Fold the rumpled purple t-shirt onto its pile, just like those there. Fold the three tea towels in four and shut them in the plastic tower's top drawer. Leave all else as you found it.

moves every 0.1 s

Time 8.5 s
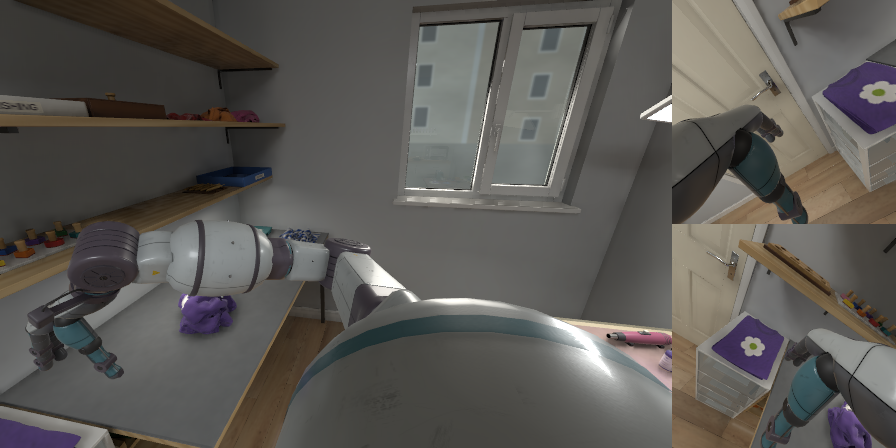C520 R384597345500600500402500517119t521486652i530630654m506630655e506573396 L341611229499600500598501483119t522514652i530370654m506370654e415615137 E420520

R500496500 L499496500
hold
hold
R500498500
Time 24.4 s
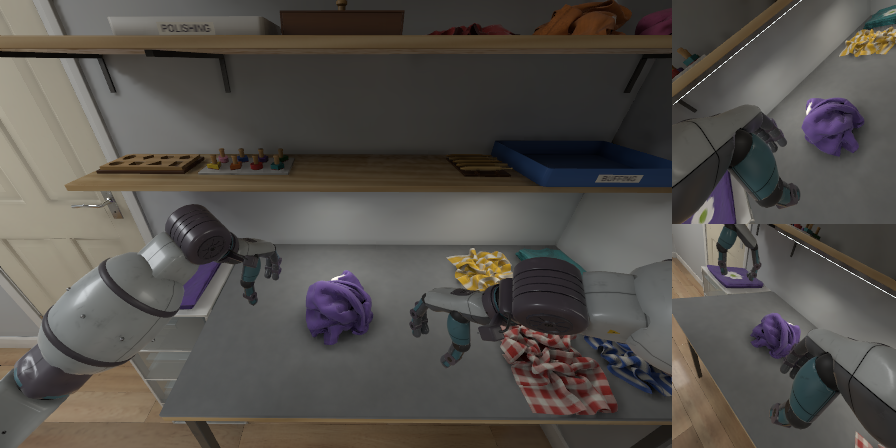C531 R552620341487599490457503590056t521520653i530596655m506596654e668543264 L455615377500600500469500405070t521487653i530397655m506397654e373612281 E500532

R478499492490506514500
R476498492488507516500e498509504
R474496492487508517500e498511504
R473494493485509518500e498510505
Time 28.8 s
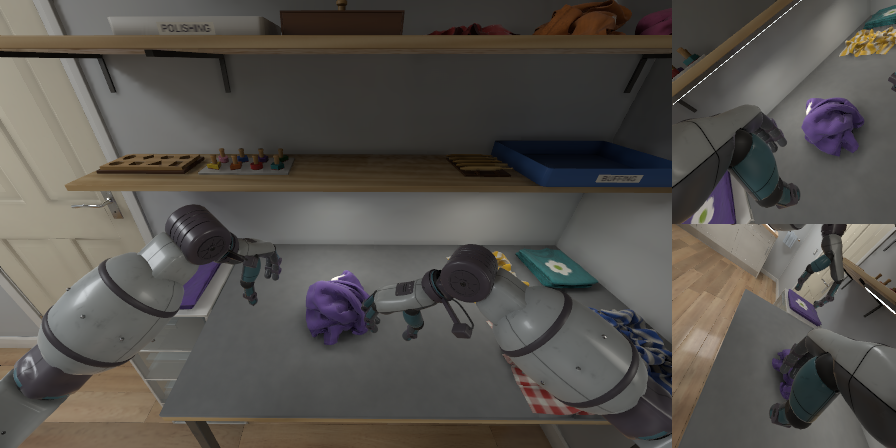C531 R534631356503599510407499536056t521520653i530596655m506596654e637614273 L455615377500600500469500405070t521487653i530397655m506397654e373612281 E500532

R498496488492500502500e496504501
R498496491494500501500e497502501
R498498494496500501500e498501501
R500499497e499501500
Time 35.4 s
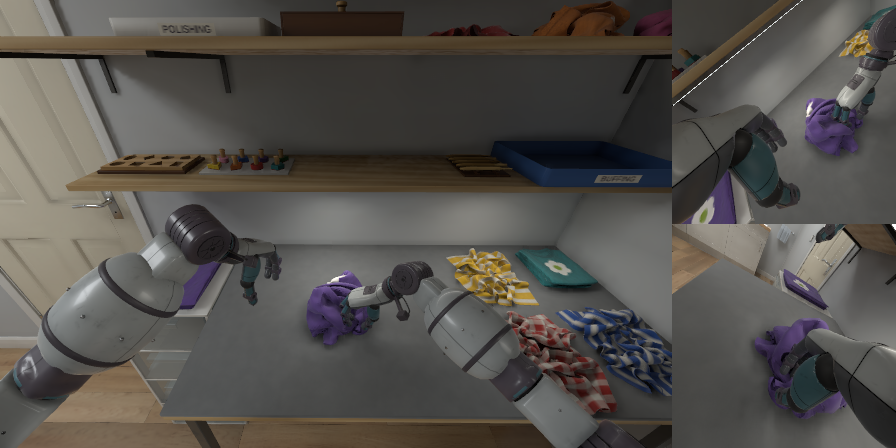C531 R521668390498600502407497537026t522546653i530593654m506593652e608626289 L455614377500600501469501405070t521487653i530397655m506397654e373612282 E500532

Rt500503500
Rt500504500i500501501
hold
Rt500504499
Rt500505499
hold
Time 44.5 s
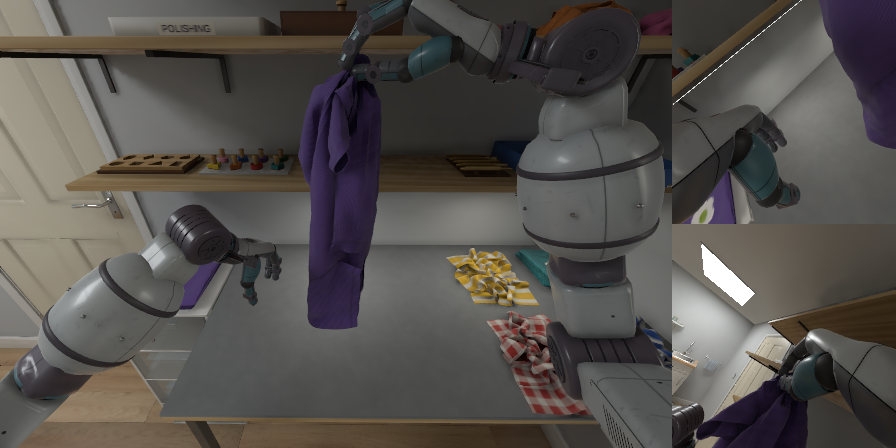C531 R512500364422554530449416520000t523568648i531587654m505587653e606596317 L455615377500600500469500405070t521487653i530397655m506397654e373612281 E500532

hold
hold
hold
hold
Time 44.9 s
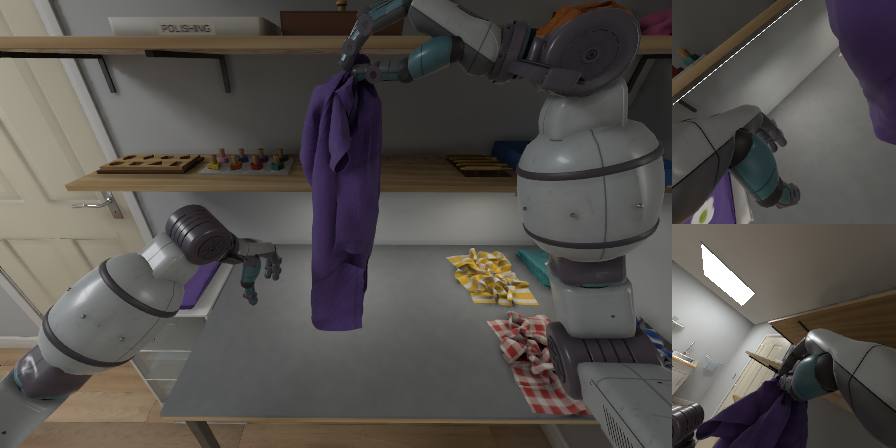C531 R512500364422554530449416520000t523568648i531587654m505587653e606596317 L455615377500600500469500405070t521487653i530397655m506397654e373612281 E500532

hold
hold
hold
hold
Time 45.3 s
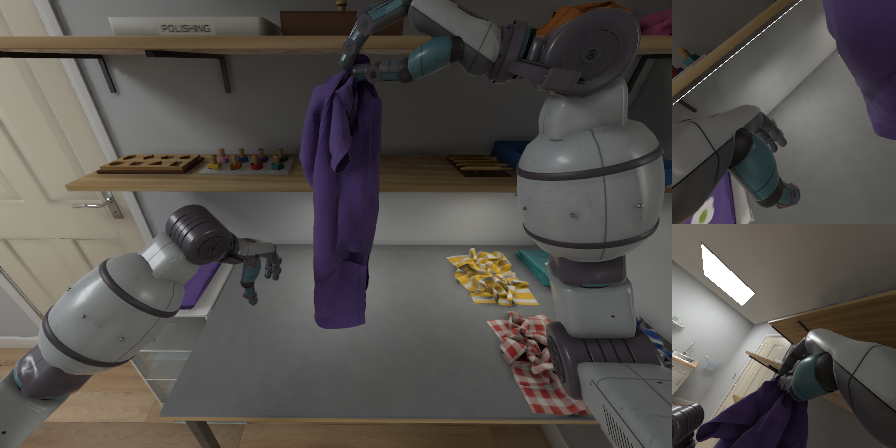C531 R512500364422554530449416520000t523568648i531587654m505587653e606596317 L455615377500600500469500405070t521487653i530397655m506397654e373612281 E500532

hold
hold
hold
hold
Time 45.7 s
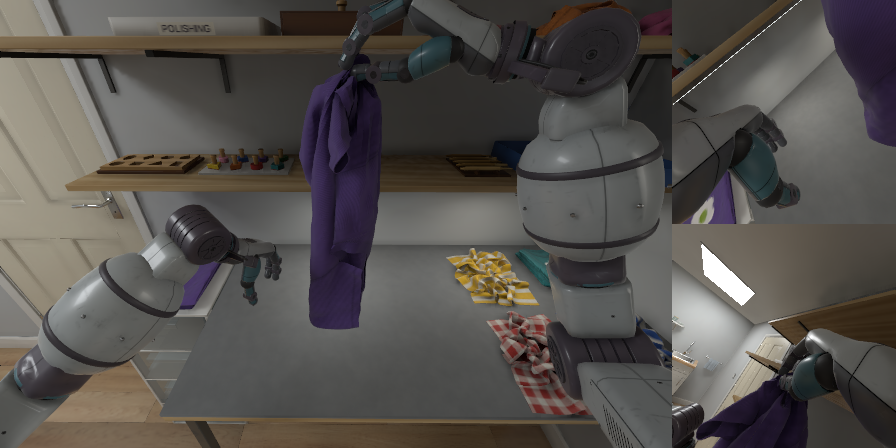C531 R512500364422554530449416520000t523568648i531587654m505587653e606596317 L455615377500600500469500405070t521487653i530397655m506397654e373612281 E500532

hold
hold
hold
hold
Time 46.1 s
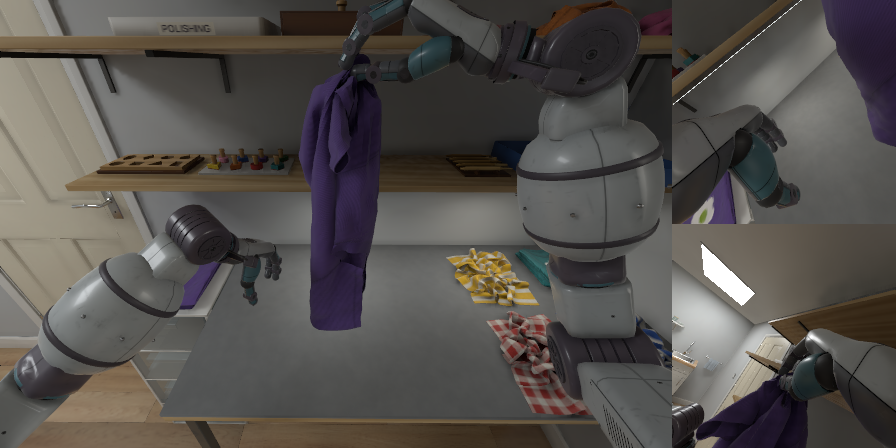C531 R512500364422554530449416520000t523568648i531587654m505587653e606596317 L455615377500600500469500405070t521487653i530397655m506397654e373612281 E500532

hold
hold
hold
hold
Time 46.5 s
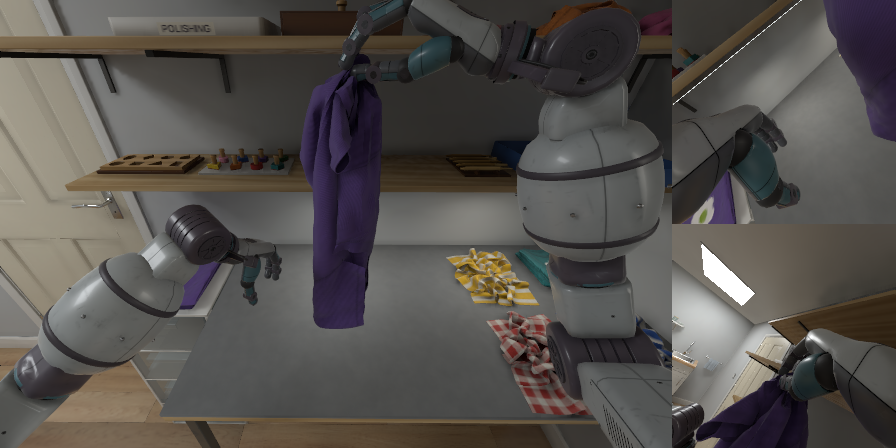C531 R512500364422554530449416520000t523568648i531587654m505587653e606596317 L455615377500600500469500405070t521487653i530397655m506397654e373612281 E500532

L500502497499499493500t500501500i500499500m500499500
L501504494497497486500t500504500i500496500m500495500
L500505492497496483500t500508500i500492500m500492500
L500505492497496483500t500510500i500490500m500490500
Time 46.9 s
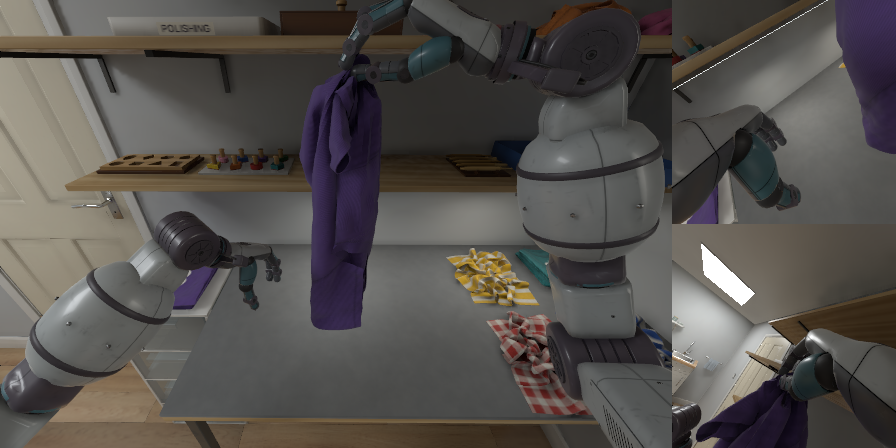C531 R512500364422554530450416520000t523568648i531587654m505587653e606596316 L456616375516599498472502404078t521491653i530393655m506392654e372615275 E500532

L501506492497496483500t500511500i500490500m500489500
L502506493497496483500t500511500i500490500m500489500
L502506493497496483500t500509500i500491500m500491500
L501506492497496483500
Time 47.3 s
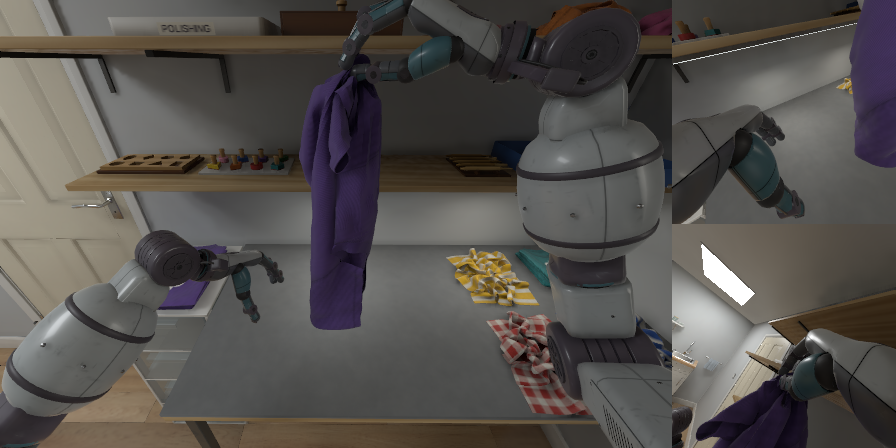C531 R512500364422554530450416520000t523568648i531587654m505587653e606596316 L458618372540592495479504402106t521505653i530378655m506379655e372622264 E500532

L501506492497497483500
L501506492497497483500
L502507492497496483500
L502508492497496483500
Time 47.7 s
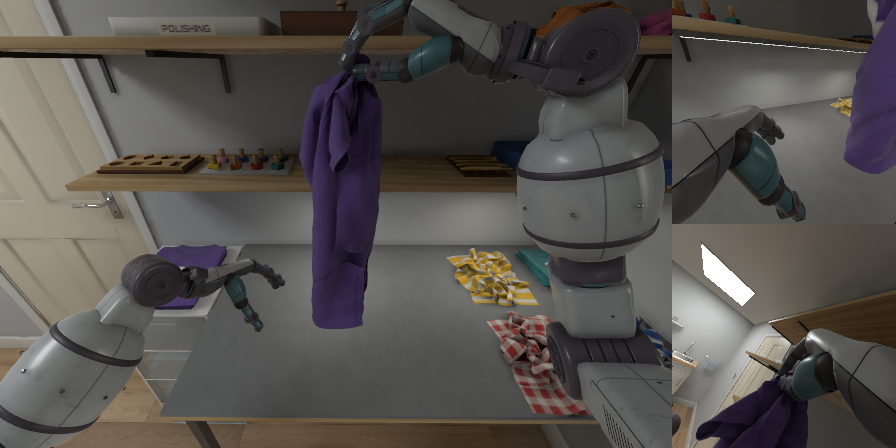C531 R512500364422554530450416520000t523568648i531587654m505587653e606596317 L460620369562579494485505401110t521507653i530376655m506377655e374628253 E500532

L502508492497496483500
L502507492497496483500
L503507492497496484500
L503507492497496484500
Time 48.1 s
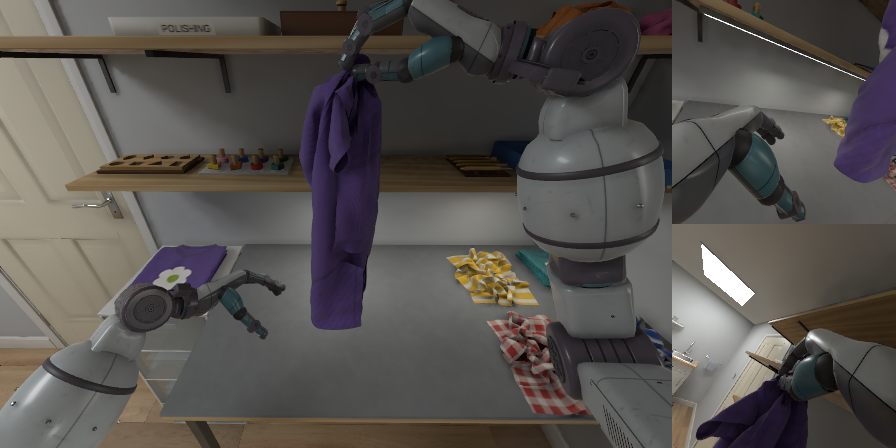C531 R512500364422554530450416520000t523568648i531587654m505587653e606596317 L461622365579561496491504400110t521507653i530376655m506377655e378636242 E500532

L503508491497496483500
L503508491497496483500
L503508492497496483500
L503507493497497484500
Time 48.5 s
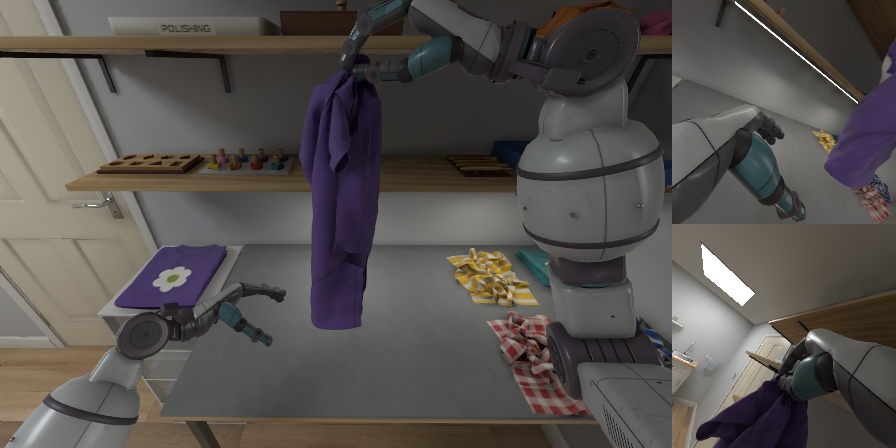C531 R512500364422554530449416520000t523568648i531587654m505587653e606596317 L463624362592540499498501400110t521507653i530376655m506377655e386643231 E500532

L502505495498498490500
hold
hold
hold
hold
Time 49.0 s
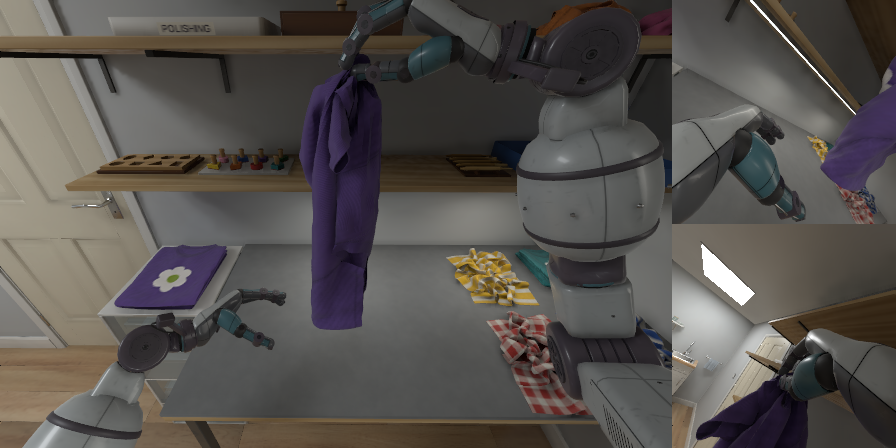C531 R512500364422554530449416520000t523568648i531587654m505587653e606596317 L464625361595531500500500400110t521507653i530376655m506377655e389645227 E500532

hold
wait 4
L516494498
L531488497
L539485497
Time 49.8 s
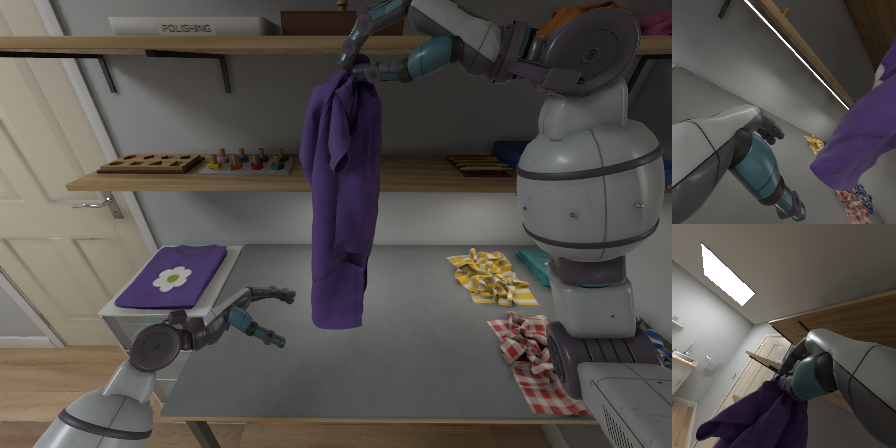C531 R512500364422554530449416520000t523568648i531587654m505587653e606596317 L472622360595531499499500400110t521507653i530376655m506377655e391646229 E500532

L538486497
L532490497
L526494498e516508507
L523497499e517508506
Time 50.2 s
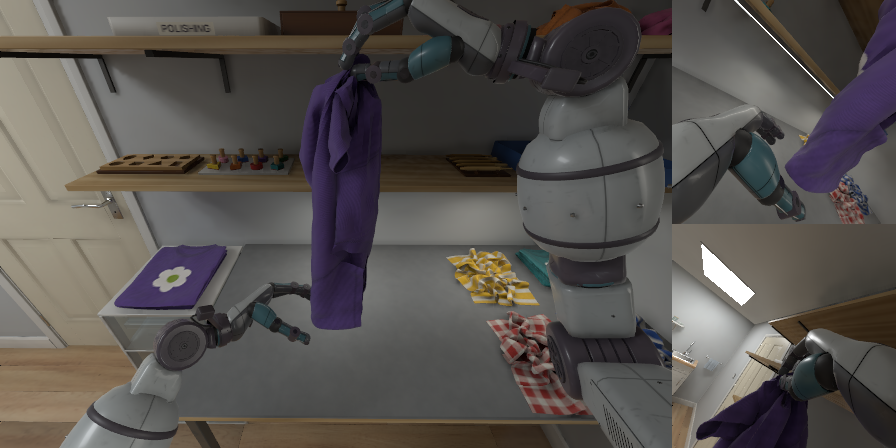C531 R512500364422554530449416520000t523568648i531587654m505587653e606595316 L485618359595531500500500400110t521507653i530376655m506377655e397649233 E500532

L523497499
L523496499
L524497499
L524497499
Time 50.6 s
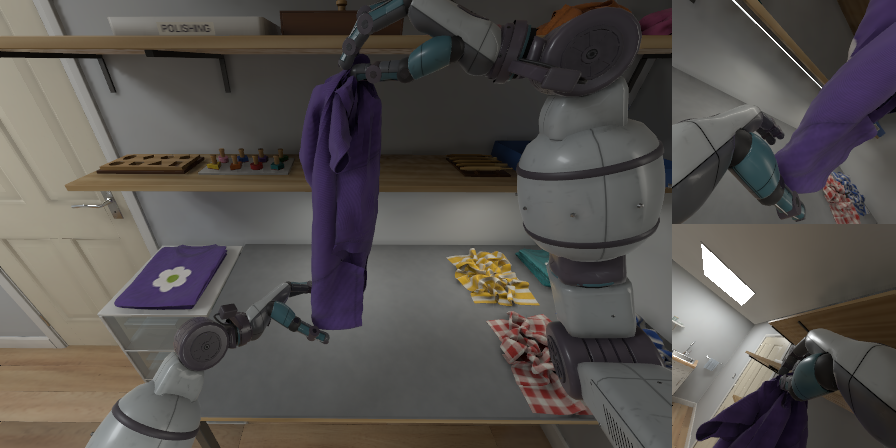C531 R512500364422554530449416520000t523568648i531587654m505587653e606595317 L495617359595531499499500400110t521507653i530376655m506377655e404652236 E500532

L521497499
L513498499
hold
L500500500
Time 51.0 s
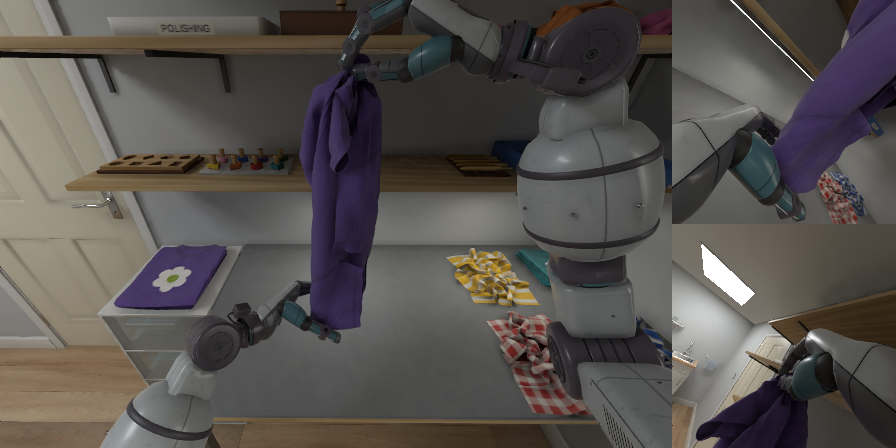C531 R512500364422554530449416520000t523568648i531587654m505587653e606595317 L500616359595531500500500400110t521507653i530376655m506377655e408653237 E500532

hold
hold
hold
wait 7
L501496499t500497500i500501500m500503500
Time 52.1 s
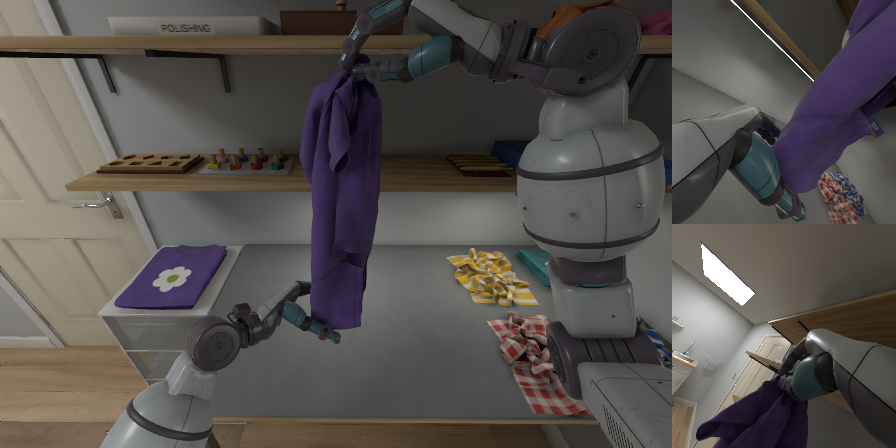C531 R512500364422554530449416520000t523568648i531587654m505587653e606595317 L500616359595531500500500400110t521507653i530376655m506377655e408653237 E500532

L501492498t500495500i500503500m500505500
L501490498m500505500
L500490498t500496500i500503499m500505500
L500490498t500495500i500503499m500505500
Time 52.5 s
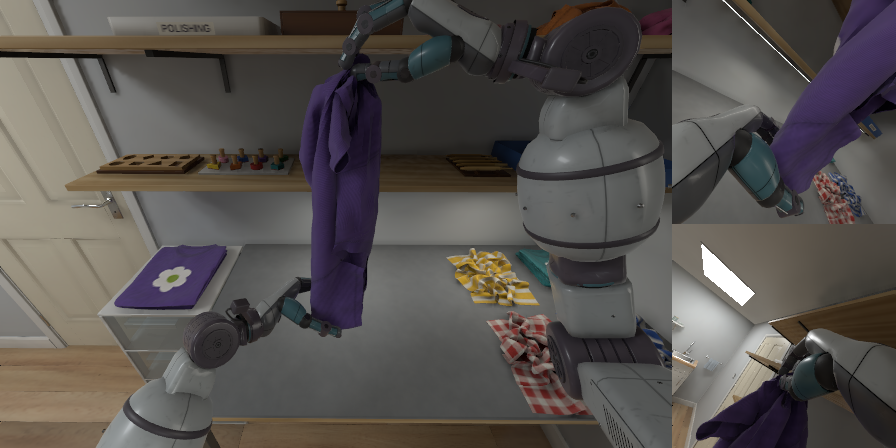C531 R512500364422554530450416520000t523568648i531587654m505587653e606595317 L500612358595531500500500400098t521501653i530381655m506383655e408653239 E500532

L501491498i500504500m500505500
L501494498t500496500i500505500m500505500
Lt500496500i500506500m500505500
Lt500496500m500505500
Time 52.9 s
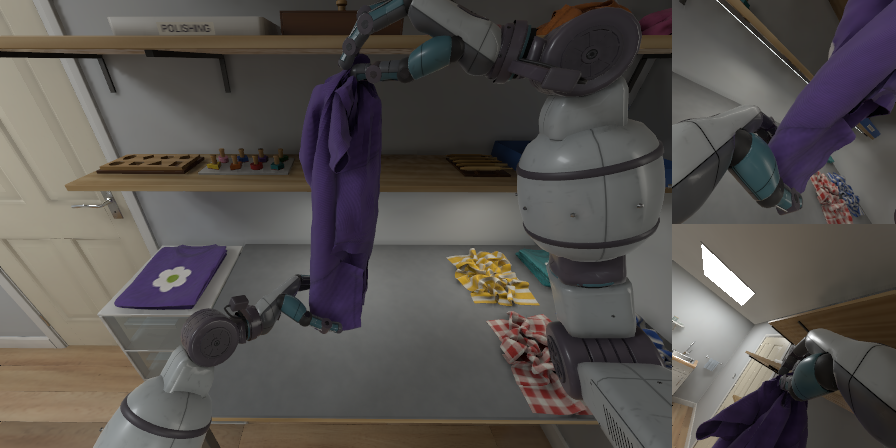C531 R512500364422554530449416520000t523568648i531587654m505587653e606595317 L500610357595531500500500400086t521495653i530387654m506390655e408653239 E500532

Lt500496500i500505500m500505500
Lt500496500i500506500m500505500
Lt500496500i500506500m500505500
Lt500496500i500505500m500505500
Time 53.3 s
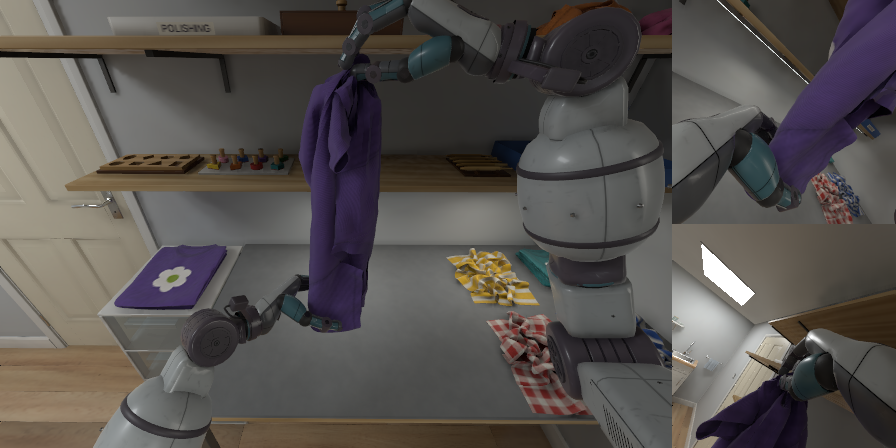C531 R512500364422554530449416520000t523568648i531587654m505587653e606595317 L500610357595531500500500400075t521491653i530394654m506396655e408653239 E500532

Lt500496500i500505500m500505500
Lt500496500i500505500m500505500
Lt500496500i500505500m500505500
Lt500496500i500505500m500505500
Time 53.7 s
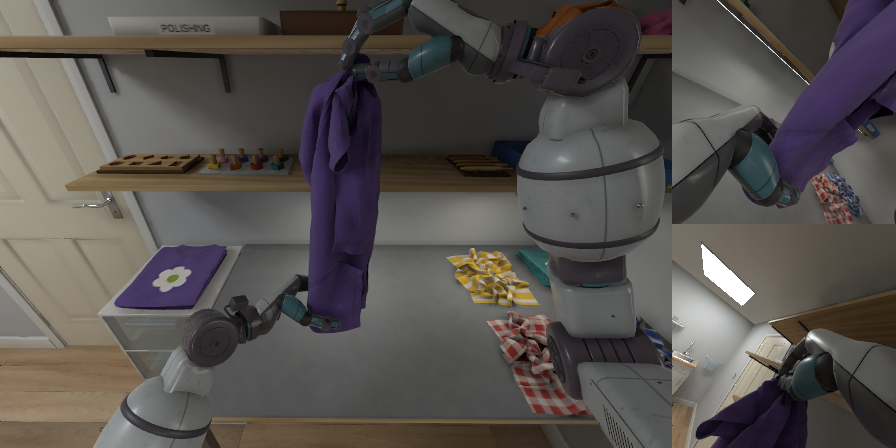C531 R512500364422554530449416520000t523568648i531587654m505587653e606595317 L500610357595531500500500400064t521486653i529400654m506402655e408653239 E500532

Lt500496500i500505500m500505500
Lt500496500i500505500m500505500
Lt500496500i500505500m500505500
Lt500496500i500505500m500505500
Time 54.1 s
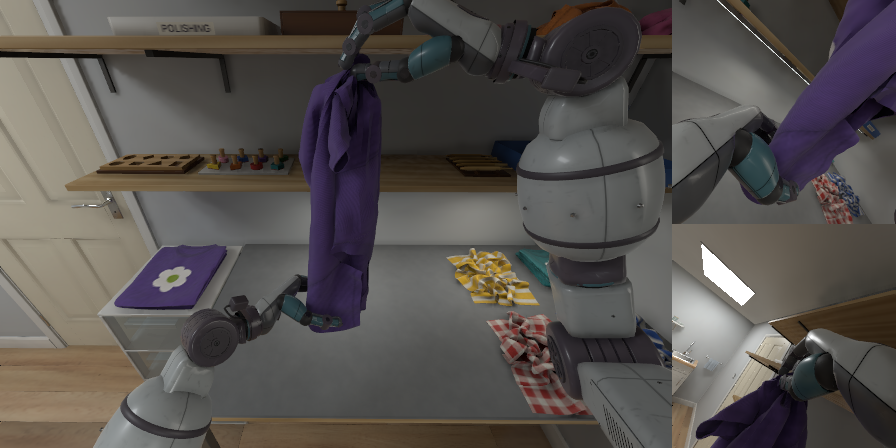C531 R512500364422554530449416520000t523568648i531587654m505587653e606595317 L500610357595531500500500400053t521481653i529407654m506409655e408653239 E500532

Lt500496500i500505500m500505500
Lt500495500i500505500m500505500
Lt500495500i500505500m500505500
Lt500495500i500505500m500505500
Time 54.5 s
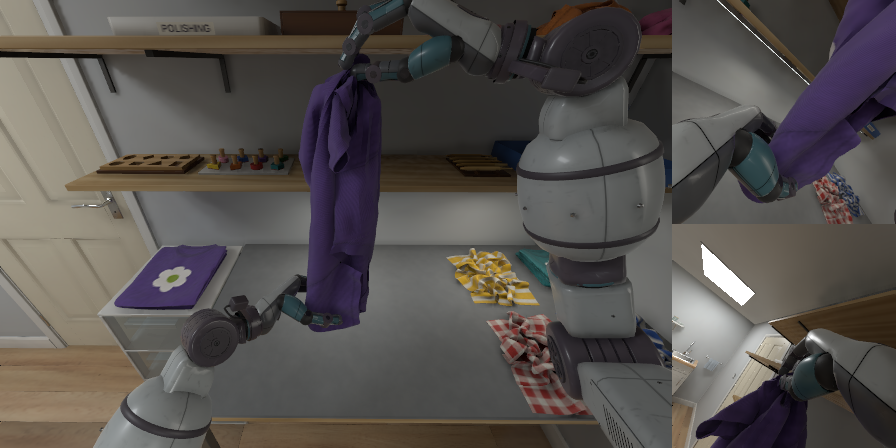C531 R512500364422554530449416520000t523568648i531587654m505587653e606595317 L500610357595531500500500400041t521476653i529413654m506415655e408653239 E500532

Lt500495500i500505500m500505500
Lt500495500i500505500m500505500
Lt500495500i500505500m500505500
Lt500495500i500505500m500505500
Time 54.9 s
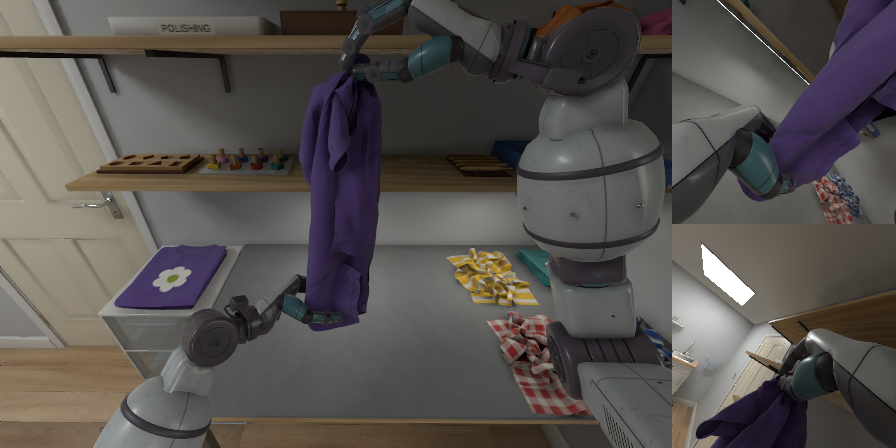C531 R512500364422554530449416520000t523568648i531587654m505587653e606595317 L500610357595531500500500400029t521470653i529419655m506422655e408653239 E500532

Lt500495500i500505500m500505500
Lt500495500i500505500m499505500
Lt500495500i500505500m499505500
Lt500494500i501505500m500505500
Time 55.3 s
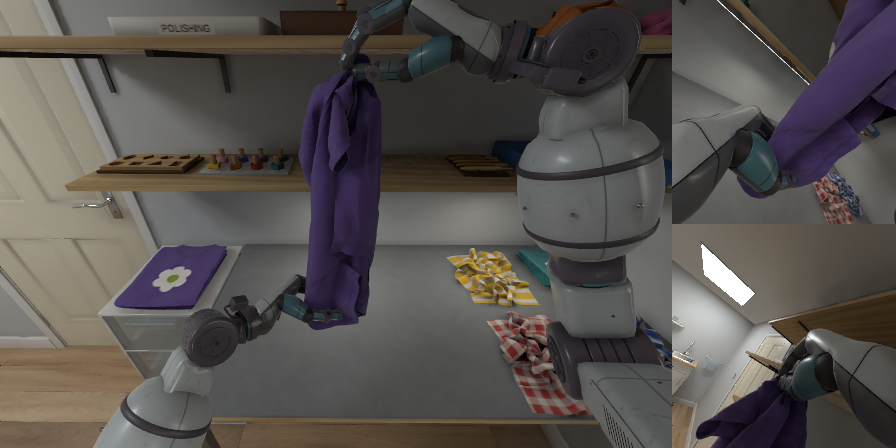C531 R512500364422554530449416520000t523568648i531587654m505587653e606595317 L500610357595531500500500400017t522464653i529426655m505428655e408653239 E500532

Lt500494500i501505500m500506500
Lt500494500i500505500m500506500
Lt500494500i500505500m500506500
Lt500494500i500506500m500506500
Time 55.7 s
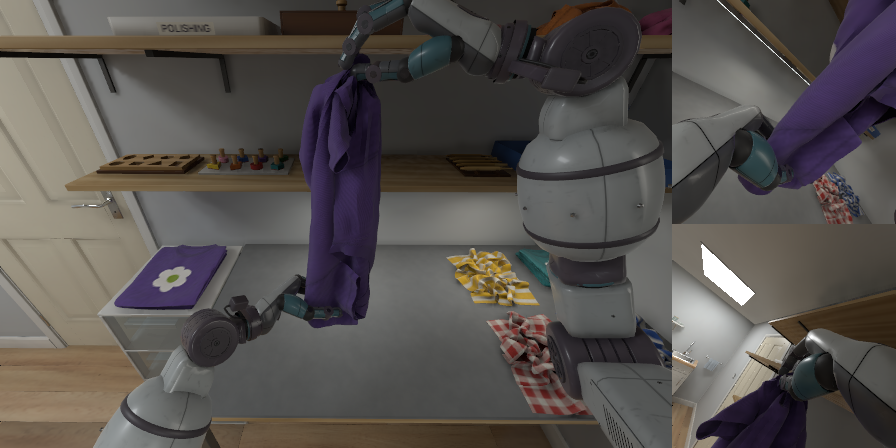C531 R512500364422554530449416520000t523568648i531587654m505587653e606595317 L500610357595531500500500400003t522457654i530432655m506435655e408653239 E500532

Lt500494500i500506500m500505500
Lt500494499i500506499
Lt500492499i500506499
Lt501488496i499508497m501505497
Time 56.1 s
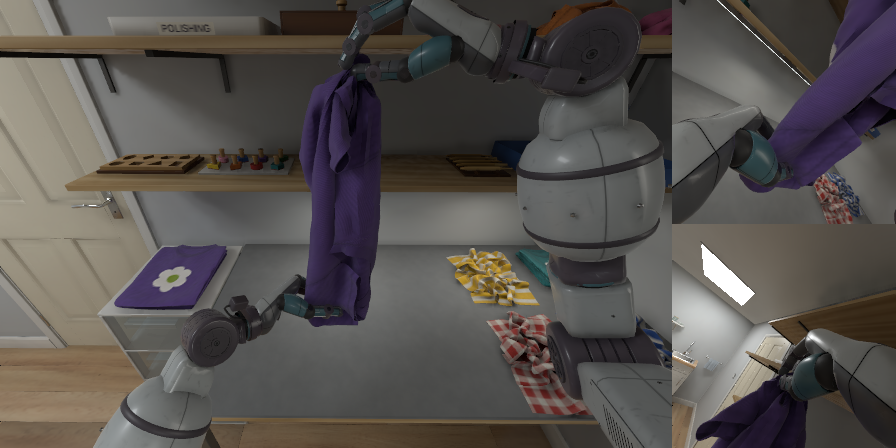C531 R512500364422554530449416520000t523568648i531587654m505587653e606595317 L500610357595531500500500400000t522455654i530434656m505438656e408653239 E500532

Lt502473490i498518493m501509495
Lt504460482i498527487m501514492
Lt505458480i499529486m501514492
hold
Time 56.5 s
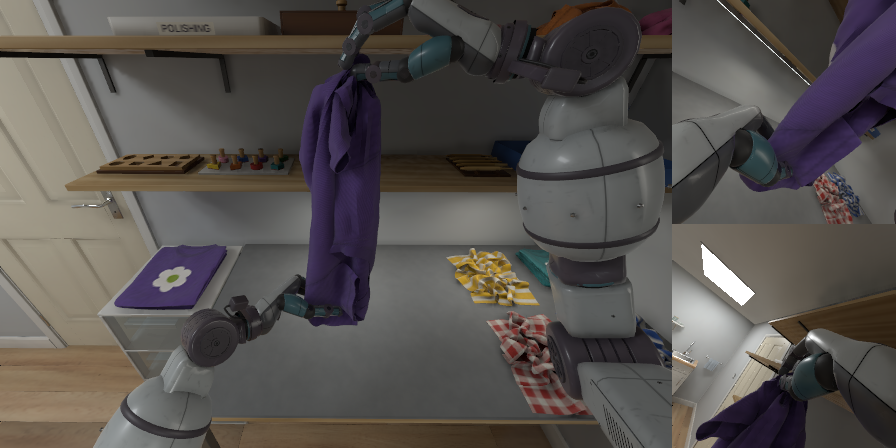C531 R512500364422554530449416520000t523568648i531587654m505587653e606595317 L500610357595531500500500400000t522454654i530435656m508440655e408653239 E500532

hold
hold
hold
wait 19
R510507500500501499500 L488485501500500498500
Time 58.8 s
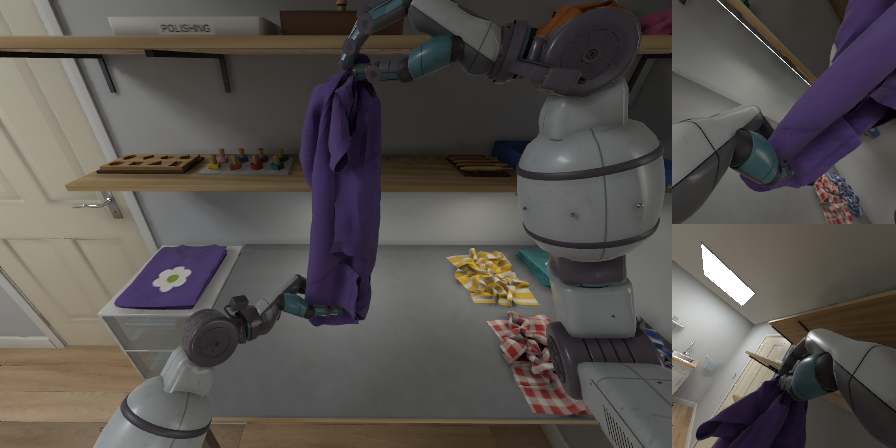C531 R512500364422554530449416520000t523568648i531587654m505587653e606595316 L500610357595531499499500400000t524454654i530435656m511439655e408653239 E500532

R521515499499502497500 L477470502500500497500
R526519499498502496500 L472462502500500497500e484491512
R525518499498502496500 L473463502500500497500e485491512
R524518500498502496500 L472463502500500497500e484490513
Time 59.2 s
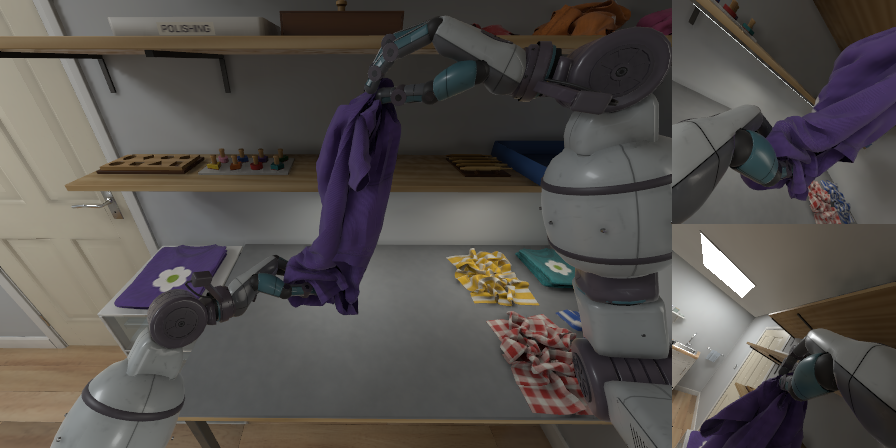C531 R523509364426559532446419524000t523568648i531587654m505587653e613599310 L488594358596527500500500400000t524454654i530435656m511439655e401649244 E500532

R524518500498502496500 L472464502500501496500
R524519499498502495500 L472463502500501496500
R525519499498503495500 L473464502500500497500
R525518499498502496500 L474463502500500497500
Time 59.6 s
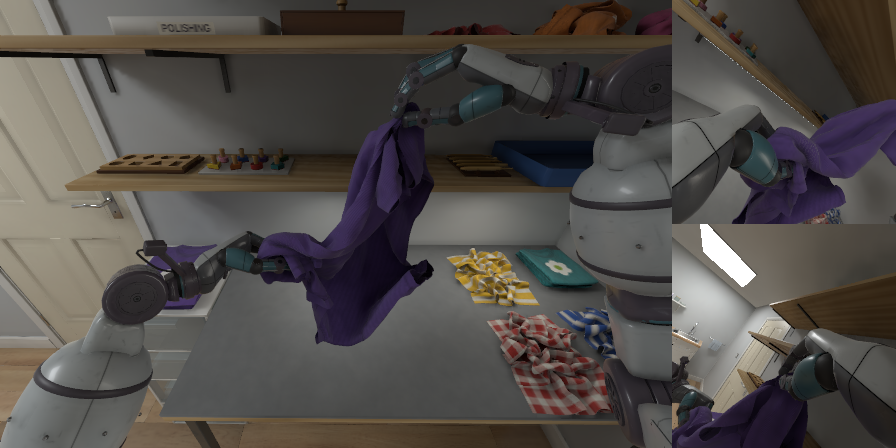C531 R534517364431565533442424528000t523568648i531587654m505587653e622601303 L476578359598522500500500400000t524454654i530435656m511439655e394644249 E500532

R523519500498502496500 L475464502500500496500
R520520501498502495500 L479463502500500496500
R517522500498502495500 L484462502500500496500e493489519
R513523500497502495500 L491461501500500496500e496489523
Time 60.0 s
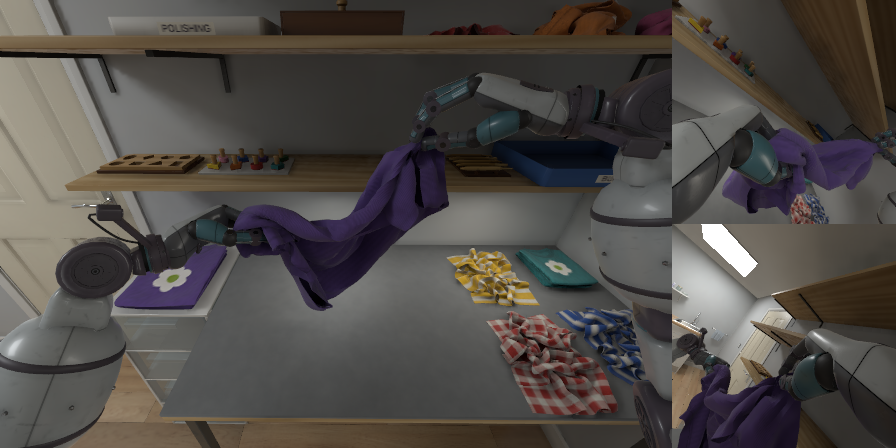C531 R542526364436570533438428532000t523568648i531587654m505587653e628604295 L468562359599517500500500400000t524454654i530435656m511439655e389639256 E500532

R509525500497502495500 L499462501500500497500e498489525
R505526500497502495500 L505460500500500497500
R502528500497502494500 L509459500500500496500
R500529500497502494500e504508488 L511459500500500496500
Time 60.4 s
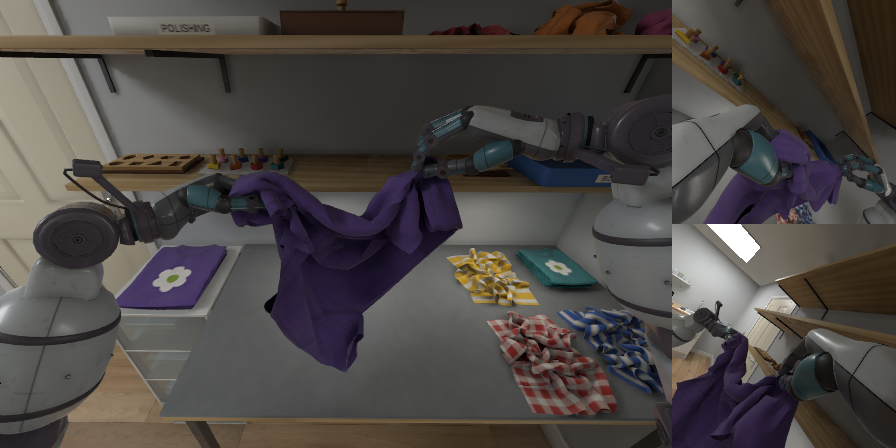C531 R544538364443576531434435537000t523568648i531587654m505587653e632606289 L471545359599512500500500400000t524454654i530435656m511439655e388633268 E500532

R500529500497502495500 L513459501500500496500
R499529500497502495500 L513459501500500496500
R499528500497502495500 L514459500500500497500e508482535
R499528500497502495500 L514459499500500497500
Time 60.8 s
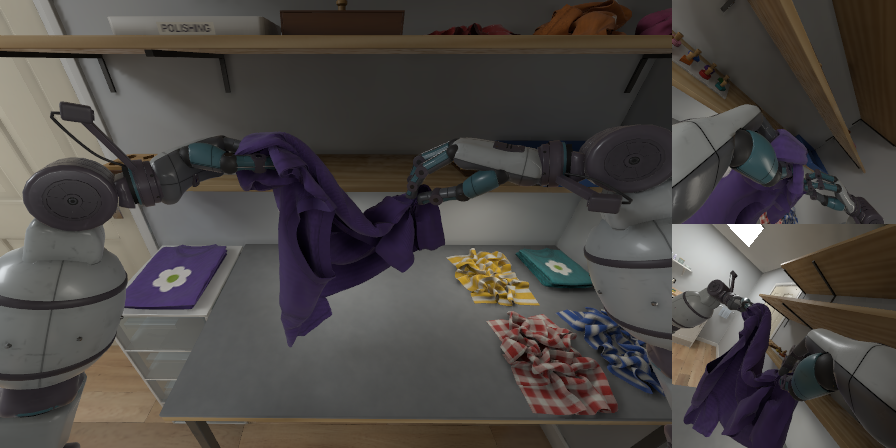C531 R544551364449581529431441541000t523568648i531587654m505587653e633610284 L477527359600507499499500400000t524454654i530435656m511439655e390626282 E500532

R500529500497502495500 L513459500500500496500
R500529500497502495500 L513459500500500496500
R499529500497502495500 L513459500501499497500
R499529500497502495500 L513458500501499497500
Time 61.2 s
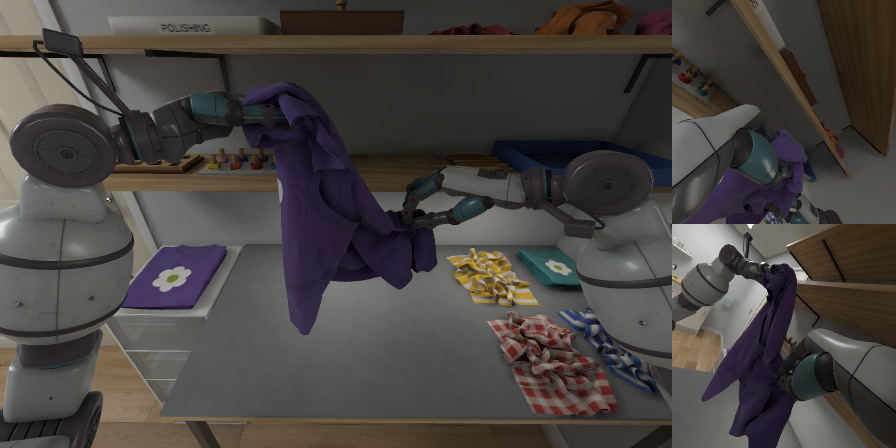C531 R544564364456586527428448546000t523568648i531587654m505587653e635612278 L482509359600502500500501400000t524454654i530435656m511439655e393616296 E500532

R499527500497502495500 L512461500500500497500
R500516500 L508476499500500497500
R500506500 L503492500
R500500500500500499500 L499499500
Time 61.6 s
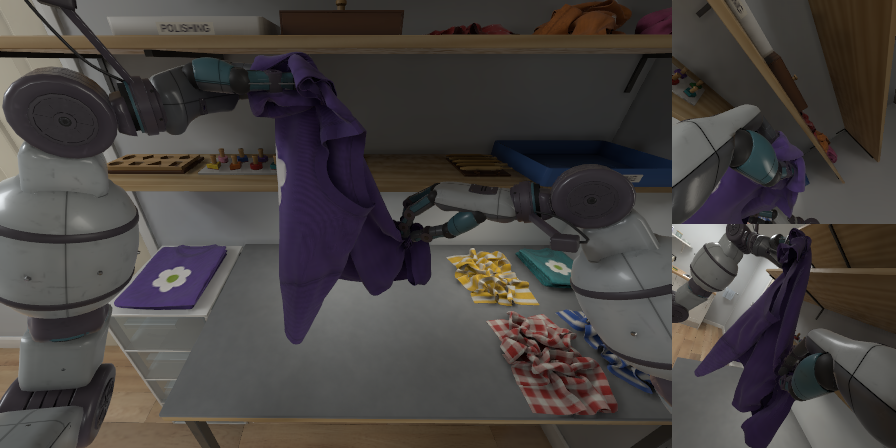C531 R544570364459588526427452548000t523568648i531587654m505587653e636613276 L485501359600500499499500400000t524454654i530435656m511439655e395609304 E500532

hold
L499500499500500500500
L500501500
R500500499
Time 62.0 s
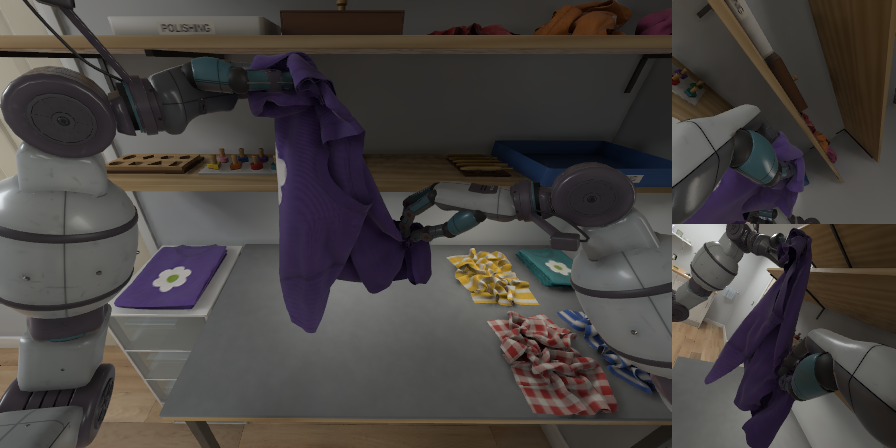C531 R544570364460588526426452548000t523568648i531587654m505587653e636612276 L485501359600500499499500400000t524454654i530435656m511439655e396609304 E500532

hold
hold
hold
hold
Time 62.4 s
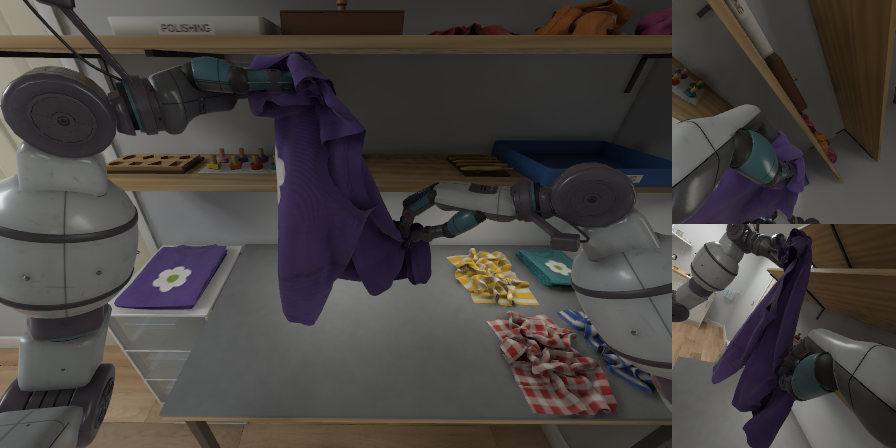C531 R544570364460588526426452548000t523568648i531587654m505587653e636613276 L485501359600500499499500400000t524454654i530435656m511439655e396609304 E500532

hold
hold
hold
hold
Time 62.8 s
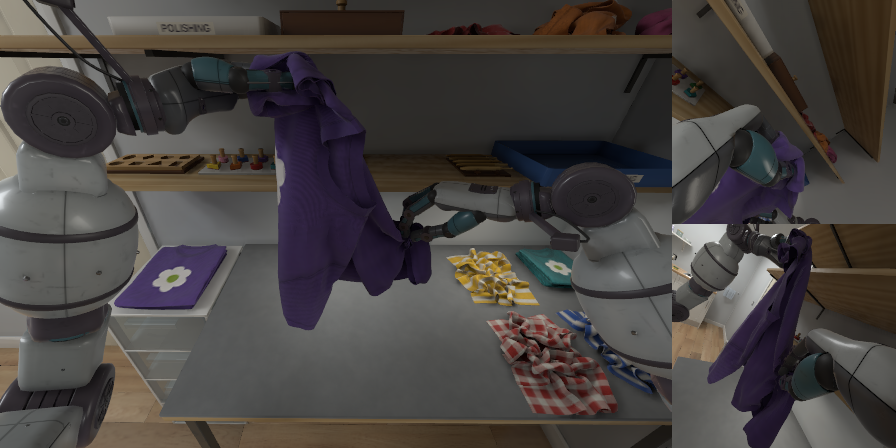C531 R544570364460588526426452548000t523568648i531587654m505587653e636613276 L485501359600500499499500400000t524454654i530435656m511439655e396609304 E500532

hold
hold
hold
hold
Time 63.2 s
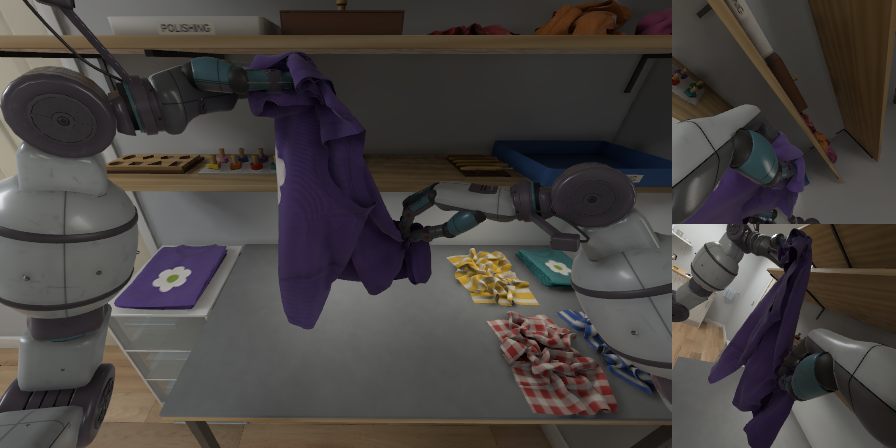C531 R544570364460588526426452548000t523568648i531587654m505587653e636612276 L485501359600500499499500400000t524454654i530435656m511439655e396609304 E500532

hold
hold
hold
hold
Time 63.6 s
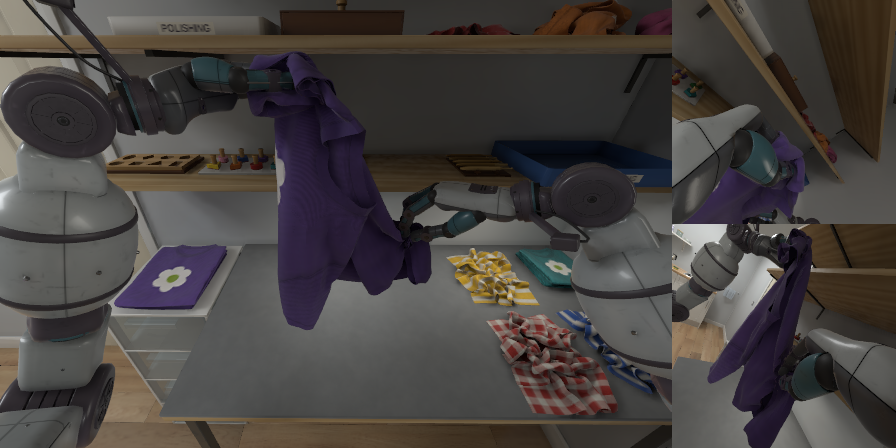C531 R544570364460588526426452548000t523568648i531587654m505587653e636613276 L485501359600500499499500400000t524454654i530435656m511439655e396609304 E500532

hold
hold
hold
hold
hold
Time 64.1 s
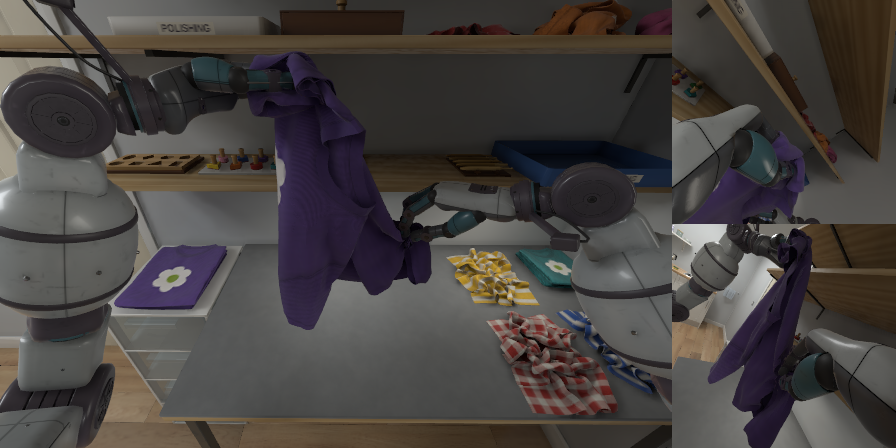C531 R544570364460588526426452548000t523568648i531587654m505587653e636613276 L485501359600500499499500400000t524454654i530435656m511439655e396609304 E500532

hold
R496503501499500498500t502519490i499480494m501495499
R492505501497500496500t500492502i499495499m501505501
R490505501496500494500t498455507i499516501m500520502
